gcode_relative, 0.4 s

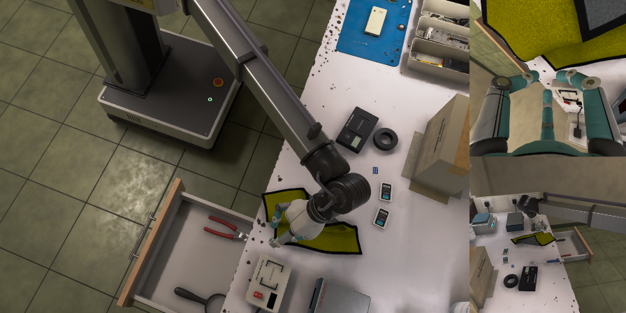R 673 -634 309, -38 -33 -87, 66 -75 0, 33, tips 0 -25 147, 21 12 147, -22 12 147. Camera 637 -836 1242, -14 35 -93, 93 36 0

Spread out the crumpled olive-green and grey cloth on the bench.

G91 G1 X7.5 Y-2.2 Z-18.8 A5.3 B-9.4 C-6.6 S33.9
